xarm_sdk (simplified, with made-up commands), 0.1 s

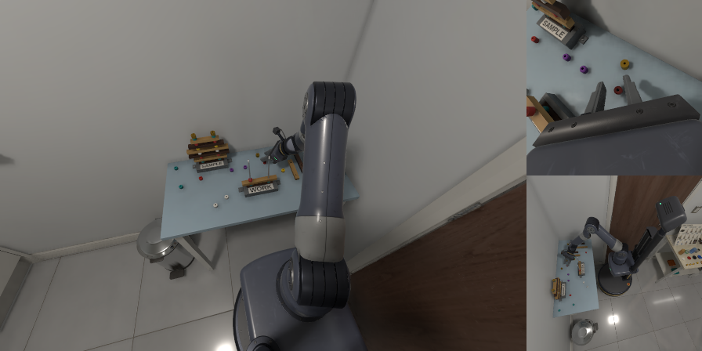R 618 -28 50, 46 54 -71, 76 -65 0, 34. Base. Head -14 53. Camera 14 135 720, 59 -15 -79, -25 -97 0
arm.set_servo_cartesian([617.9, -28.4, 50.1, 179.9, -45.0, 49.8])
arm.set_gripper_position(261)
base.move(0.0, 0.0, 0.0)
head.move(-14.2, 52.6)

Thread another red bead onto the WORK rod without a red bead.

arm.set_servo_cartesian([618.5, -28.9, 29.2, 180.0, -44.9, 49.7])
base.move(0.1, 0.0, 0.0)
